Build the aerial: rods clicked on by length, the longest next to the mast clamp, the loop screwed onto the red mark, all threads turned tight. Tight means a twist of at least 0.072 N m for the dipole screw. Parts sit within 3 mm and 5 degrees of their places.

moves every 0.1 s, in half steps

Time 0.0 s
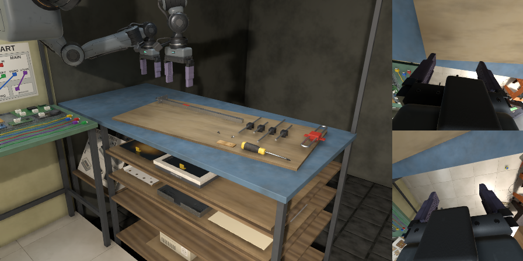C522 R485569539500600500574500433094e478447485 L445583642500600500574500433094e365550608

hold
B500499502
B499498509
B498496518
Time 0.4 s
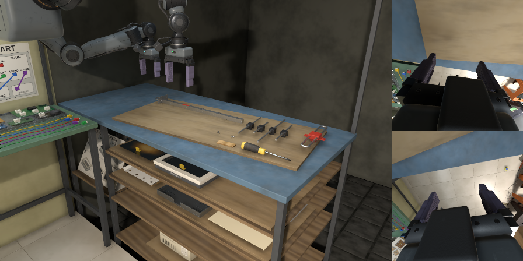C522 R486568541500600500575500434094e479448486 L444582643500600500575500434094e364550607

B497494527
B496492535
B495490543
B494488550
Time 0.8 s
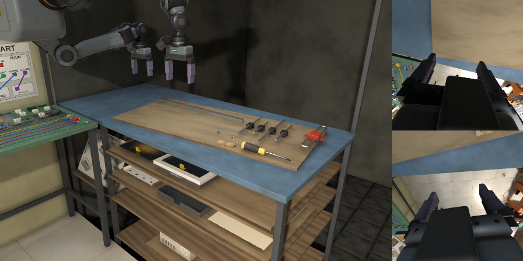C522 R486569552500600500582500443094e485447496 L432582649500600500582500443094e358550605

B493486557
B493485563
B493484568
B492483572
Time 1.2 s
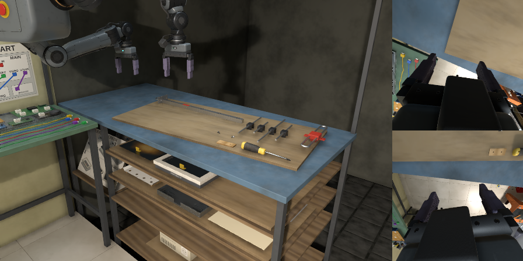C522 R483569572500600500592500461094e493447516 L411582656500600500592500461094e348550598

B491482575
B491482578
B492481580
B492481580
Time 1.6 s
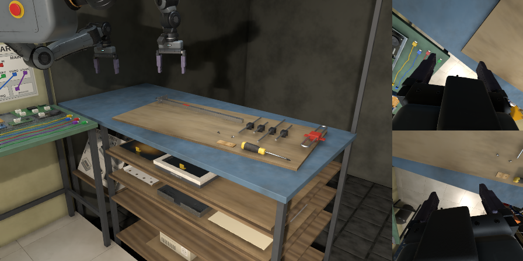C522 R474569594500600500599500484094e497447542 L384583658500600500599500484094e337550587

B492481579
B491481578
B492482576
B492483572
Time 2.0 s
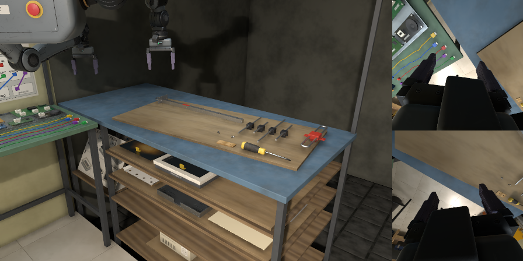C522 R460569613500600499600500508094e495447568 L357583654500600500600500508094e329550573

B493484568
B493485562
B494487556
B494488550
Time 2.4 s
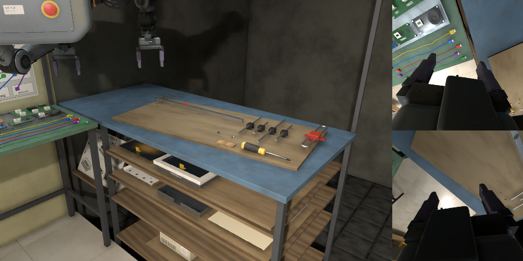C522 R447569626500600500596500527094e489447589 L338583647500600500596500527094e325550562

B495490543
B496492535
B497494526
B498496517
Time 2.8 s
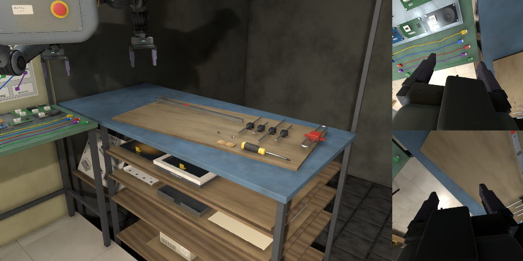C522 R439569631500600500593500536094e484447600 L328583642500600500593500536094e324550554

B499498509
hold
hold
hold
R500502500
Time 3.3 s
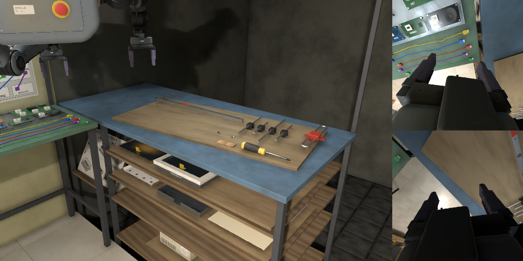C522 R438569632500600500593500537094e483447601 L328583641500600500593500537094e323550553

R500510500e500510500 Le500508503
R500514500e500516500
R500512500e500512500
hold
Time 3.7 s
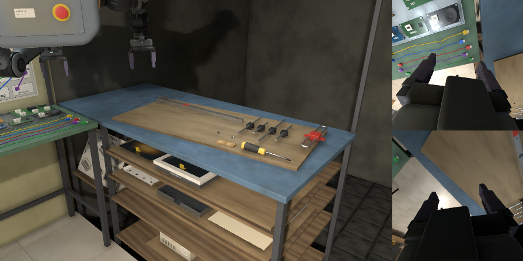C522 R438571632500600500593500537094e483450602 L328583641500600500593500537094e323552554

hold
hold
R500504500e500504500 L500506500e500506500
R500514500e500516500 L500516500e500516500
R501528498e501528498 L500528500e500528500
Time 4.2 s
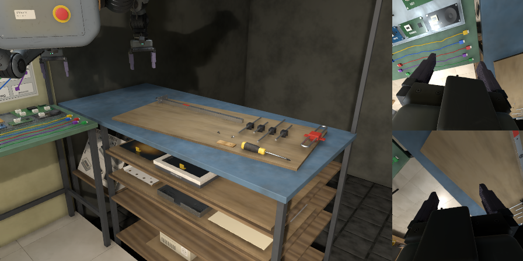C522 R438572632500600500593500537094e483451602 L328584641500600500593500537094e323554554

R501538498e500538500 L500538500e500538500
R500548500e498544503 L500548500e498544499
R500554500e498548506 L500552500e500544497
R500548500e499546504 L500546500e500542497
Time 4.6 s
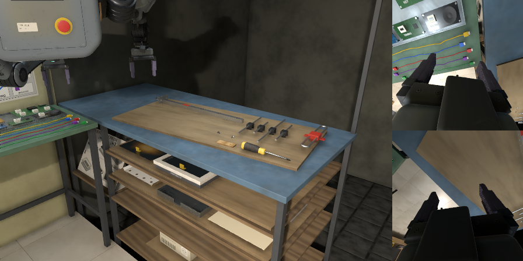C522 R438583632500600500593500537094e483461602 L328594641500600500593500537094e323563554

R500540500e500540500 L500540500e501540498
R500538500e500538500 L500538500e500540500
R500536500e501538498 L500538500e500540500
R500536500e501538498 L500538500e500540500
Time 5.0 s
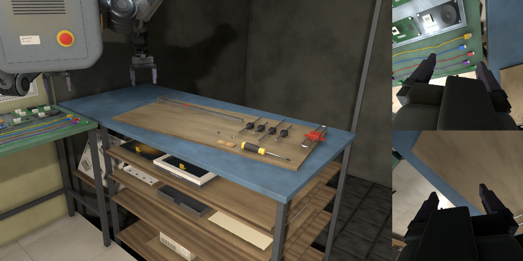C522 R438592632500600500593500537094e483470602 L328603641500600500593500537094e323572554

R500538500e500540500 L500538500e500540500
R500540500e500540500 L500540500e500540500
R500540500e500540500 L500540500e500540500
R500540500e500540500 L500540500e500540500
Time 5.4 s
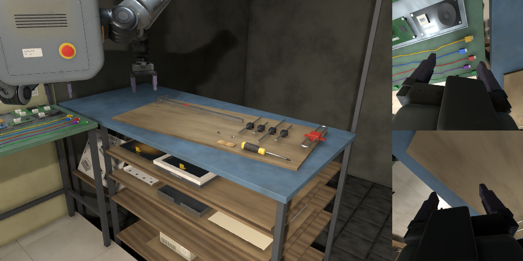C522 R438601632500600500593500537094e483479602 L328612641500600500593500537094e323581554

R500538500e500540500 L500538500e500540500
R500536500e501538498 L500536500e499540502
R500526500e502532494 L500526500e499538502
R500514500e501518496 L500514500e499522502
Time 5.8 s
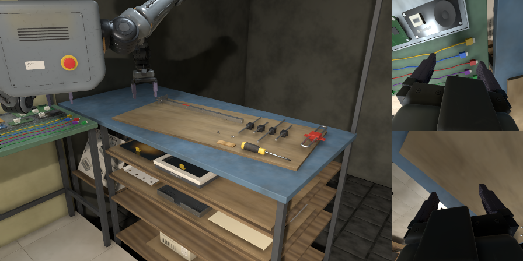C522 R438608632500600500593500537094e483487602 L328620641500600500593500537094e323589554

Re500506500
hold
hold
hold
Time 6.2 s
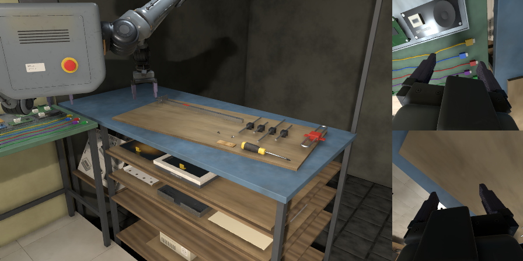C522 R438609632500600500593500537094e483488602 L328620641500600500593500537094e323590554

R500500500
R502500501 L500500500
R508498506500502500500
R520496513501504498500
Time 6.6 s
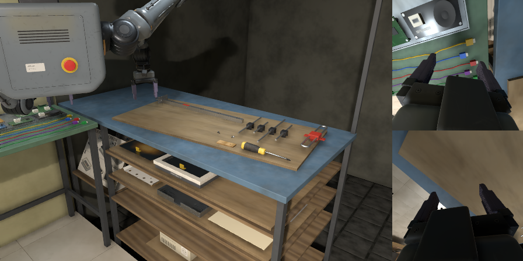C522 R439608632500600500593500536094e484488601 L328620641500600500593500537094e323590554

R534494521502506497500e509494489
R548490529504510495500e509490485
R560486536505512496500e513490480
R574484539505514496500e519492475
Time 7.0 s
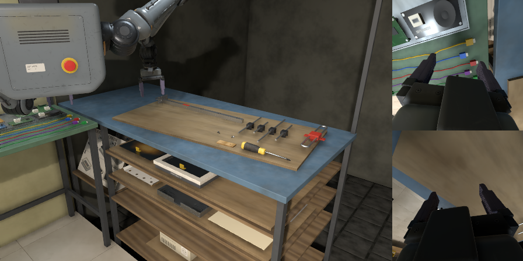C522 R449606639503600502595497530094e486486598 L328620641500600500593500537094e323590554

R589480538505518494500e524492473
R602476538505520494500e526492469
R614474535506522495500e528494464
R626474529505524496500e530496460
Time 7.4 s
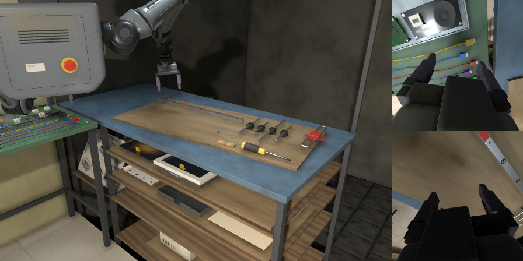C522 R471601647507600506599493515094e492485591 L328620641500600500593500537094e323590554

R638474518505526496500e533500457
R645472508505526496500
R649476493504526498500
R651480480504528498500
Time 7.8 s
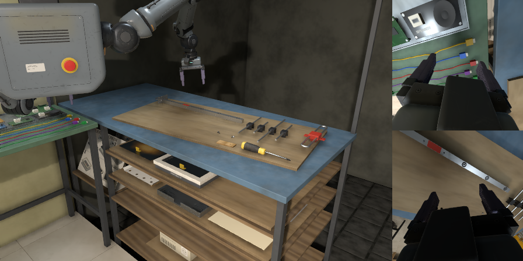C522 R503595649509599508599491495094e500485581 L328620641500600500593500537094e323590554

R651486467503528500500e537518452
R649492453502526501500e538526451
R643500438502526501500e534526453
R636508428500526503500e531528456
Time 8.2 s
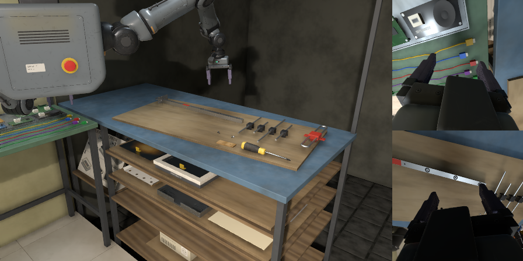C522 R536593640509599507596493474094e508490570 L328620641500600500593500537094e323590554

R624514421499524504500e529532459
R613520415499522504500e526534462
R601526411499520504500e525536464
R589530410499518504500e523538467
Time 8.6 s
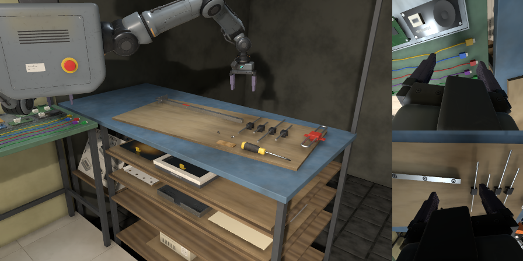C522 R561598621506600506591497458094e514498562 L328620641500600500593500537094e323590554

R578532411498516503500e519540472
R566532414498514503500e517538478
R555532421496512505500e512534481
R548530428498510503500e511534486
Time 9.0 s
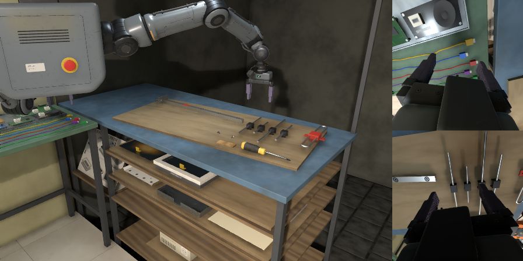C522 R577605602503600503586499448094e518506557 L328620641500600500593500537094e323590554

R540528435498508503500e510534487
R532524442496506502500e507530490
R526520449497504500500e506526492
R521518456499504502500e505524494
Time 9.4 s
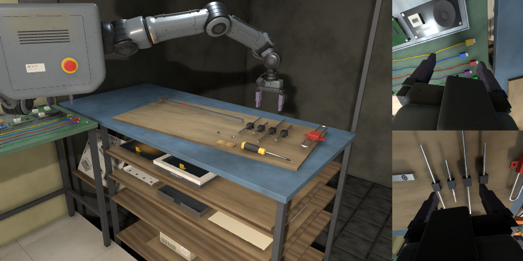C522 R584610589501600502583500444094e520513554 L328620641500600500593500537094e323590554

R517516465499502502500e503522500
R514512473497502500500
R509508479
R507504485
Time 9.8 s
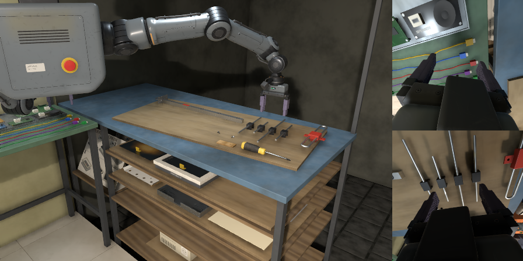C522 R587613583500600500582500443094e520516554 L328620641500600500593500537094e323590554

R503502492
hold
hold
hold
R501500498500500500460
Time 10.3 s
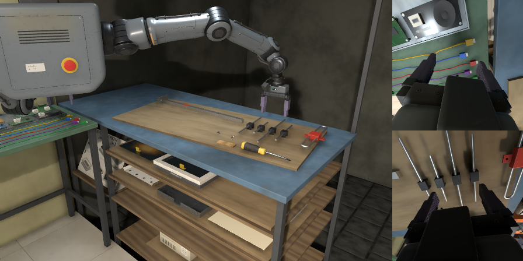C522 R588614582500600500582500443094e520517554 L328620641500600500593500537094e323590554

R501500498500500500460
R500500500500500500460
hold
hold
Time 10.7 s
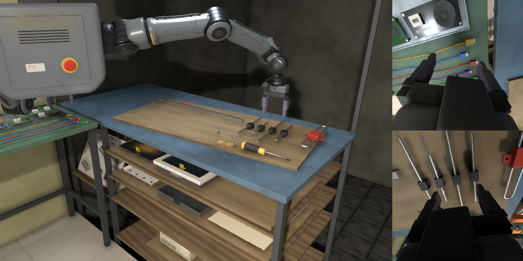C522 R588614582500600500582500443076e520517554 L328620641500600500593500537094e323590554

R500500500500500500462
hold
hold
hold
R500502500
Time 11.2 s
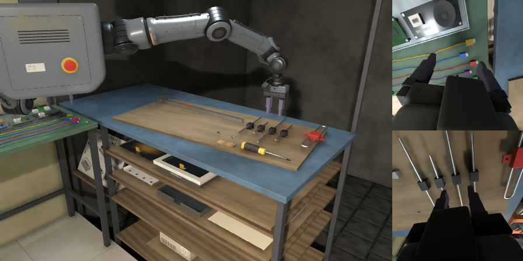C522 R588614582500600500582500443045e520517554 L328620641500600500593500537094e323590554

R500506500
R499526502
R498554503499500502500
R498570503
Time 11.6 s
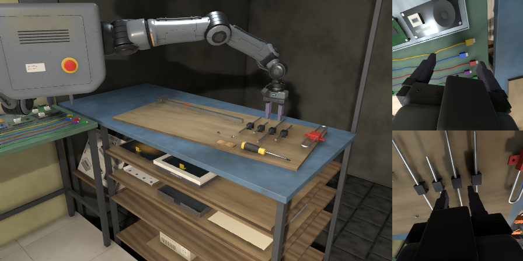C522 R588622582499600500582500443045e520521555 L328620641500600500593500537094e323590554

R499570502
R500554500
R500536500
R502518501
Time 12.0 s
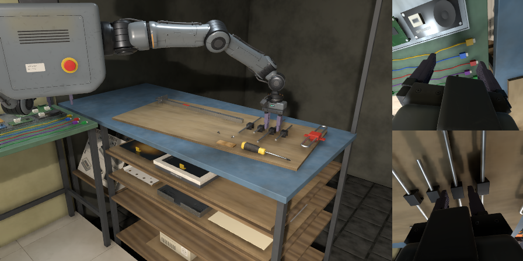C522 R587632582499600500582500443045e520528559 L328620641500600500593500537094e323590554

R502506501
hold
hold
R500500497500500500460
R500500500500500500460
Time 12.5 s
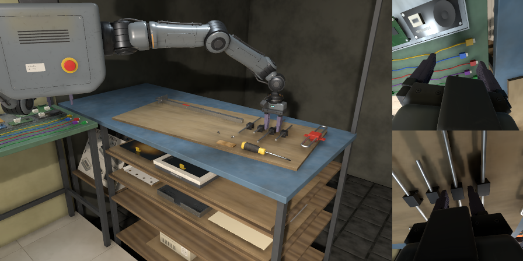C522 R588633582499600500582500443045e520528559 L328620641500600500593500537094e323590554

R500500500500500500460
R500500500500500500460
hold
hold
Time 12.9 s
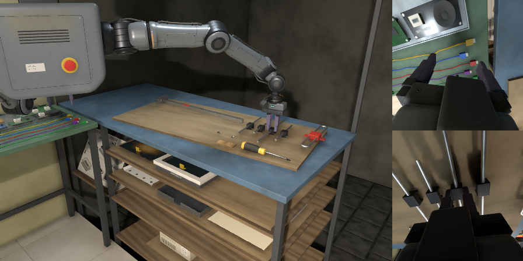C522 R588633582499600500582500443025e520528559 L328620641500600500593500537094e323590554

hold
hold
hold
hold
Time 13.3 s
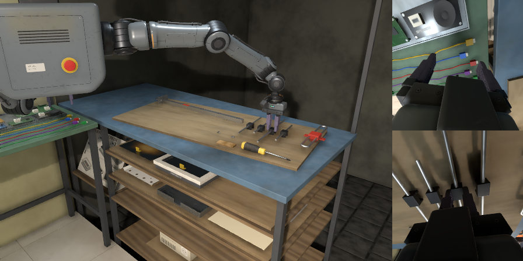C522 R588633582499600500582500443025e520528559 L328620641500600500593500537094e323590554

hold
R500486500
R499470502
R496456505
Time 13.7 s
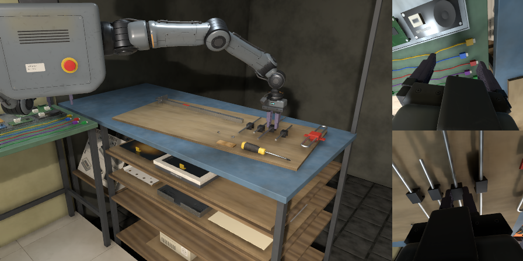C522 R587628583500600500582500443025e520526558 L328620641500600500593500537094e323590554

R486450512
R466462532500502500500
R444480553
R429494566
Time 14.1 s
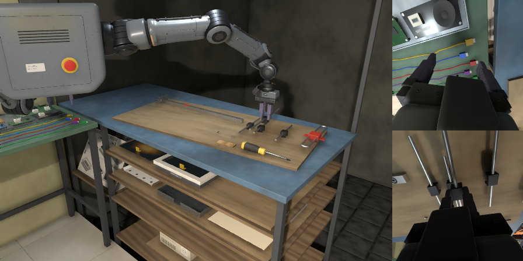C522 R578621591500600500581500442025e520519554 L328620641500600500593500537094e323590554

R425500571500502500500
R424500573
R424500573500502503500
R424500576500502503500
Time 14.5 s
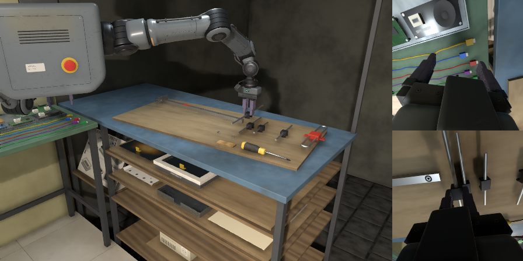C522 R561621607500600500581500441025e520518554 L328620641500600500593500537094e323590554

R426502574500502500500
R424502573500502500500e499518522
R422500572
R424500573
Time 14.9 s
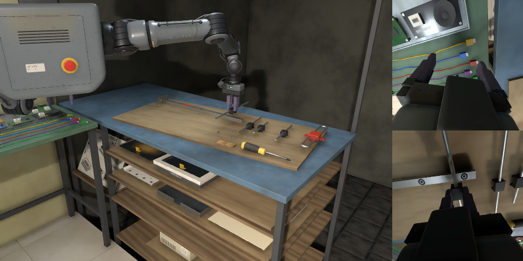C522 R544621623500600500580500440025e520521560 L328620641500600500593500537094e323590554

R424502573500502500500
R424502573
R424500573500502500500
R424500573
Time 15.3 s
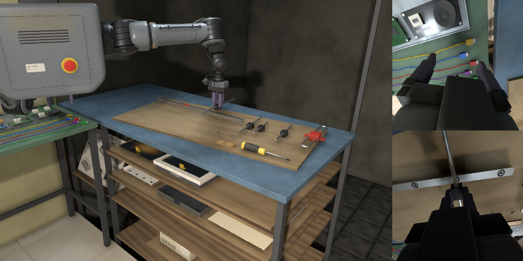C522 R527622639500600500579500439025e517525570 L328620641500600500593500537094e323590554

R424500573500502500500
R424500573
R424500573500502500500
R424500573
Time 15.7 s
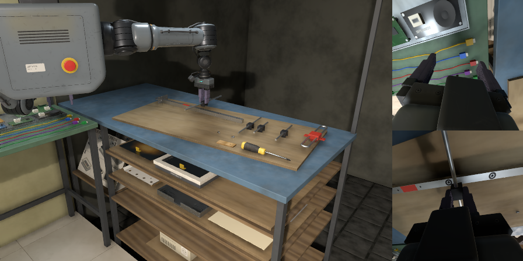C522 R510622655500600500578500438025e511531584 L328620641500600500593500537094e323590554

R425502571500502500500
R424500573
R424500573e442512569
R424500573500502500500
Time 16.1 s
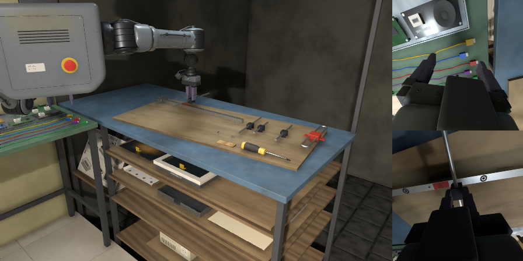C522 R493622671500600499577500437025e499535599 L328620641500600500593500537094e323590554

R426500574
R425502571
R428500568501502498500
R441500553e421494550
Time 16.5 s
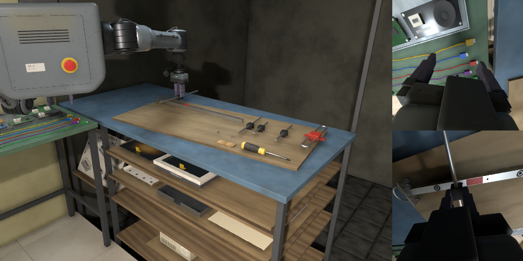C522 R477622686500600500576500435025e480538615 L328620641500600500593500537094e323590554

R462500536e440488535
R484498518
hold
hold
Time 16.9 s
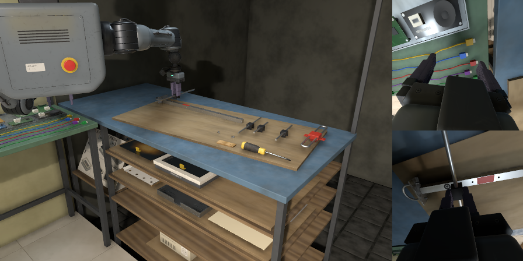C522 R473622689500600500576500435025e472536619 L328620641500600500593500537094e323590554

hold
R490504510
R479506517e461498518
R473512519e450502522
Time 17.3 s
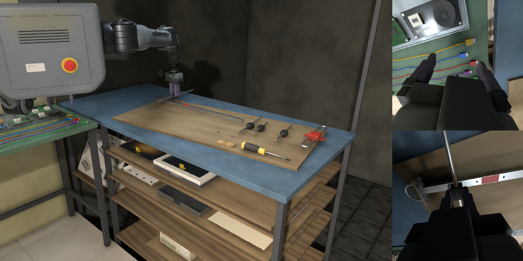C522 R470623692500600500576500435025e467536621 L328620641500600500593500537094e323590554

R476520522e436512521
R485530513e446518514
R494532505e471518505
R502532501e479520501
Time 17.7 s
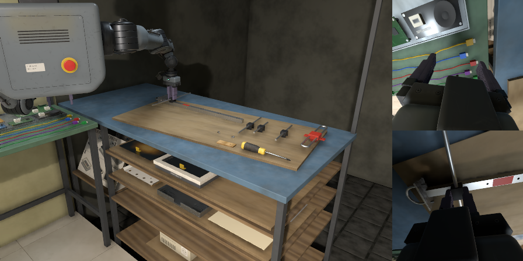C522 R467629694500600500576499435025e457539624 L328620641500600500593500537094e323590554

R502530501e482520501
R500524500e484518501
R500522500e484518501
R500524497e493516500
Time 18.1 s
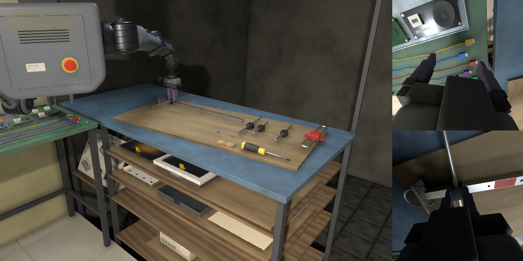C522 R468631694500600499576500435025e453542624 L328620641500600500593500537094e323590554

R500522497e501512498
R500516497e511502499
R498508499e517494498
R498500499e518490496
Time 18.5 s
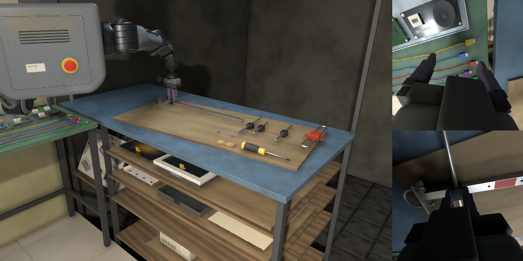C522 R468631694500600500576500435025e455541624 L328620641500600500593500537094e323590554

R498494499e517488498
Re511490499
R502494501
hold
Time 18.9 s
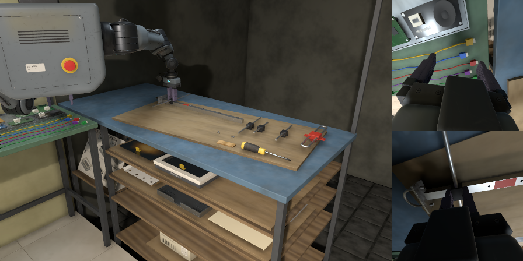C522 R467630694500600500576500435025e457539624 L328620641500600500593500537094e323590554

R500496500500500500500
hold
hold
R500506500
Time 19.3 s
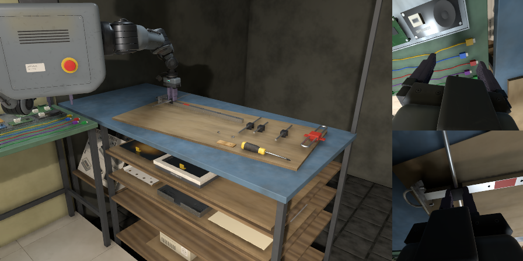C522 R467630694500600500576500435025e458539624 L328620641500600500593500537094e323590554

R500514500
R500518500
R500520500
R500514500
